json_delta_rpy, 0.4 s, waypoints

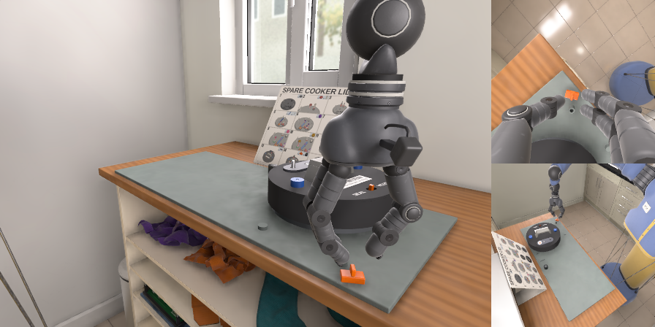R 649 -451 69, -1 1 -100, -90 43 2, 27, tips 0 -26 177, 15 24 178, -15 24 178. Base. Camera 361 -702 278, 43 86 -27, 89 -45 -1

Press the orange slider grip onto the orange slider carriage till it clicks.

{"arm": {"position": {"x": -0.7, "y": -2.7, "z": -5.9}, "rotation": {"roll": -0.2, "pitch": -0.3, "yaw": 0.8}, "thumb": {"thumb_x": 0.0, "thumb_y": -0.1, "thumb_z": 0.0}, "index": {"index_x": 0.0, "index_y": -0.6, "index_z": 0.2}, "middle": {"middle_x": 0.0, "middle_y": -0.5, "middle_z": 0.1}}, "base": {"forward": 0.0, "left": -0.1, "turn_left": 0.0}}
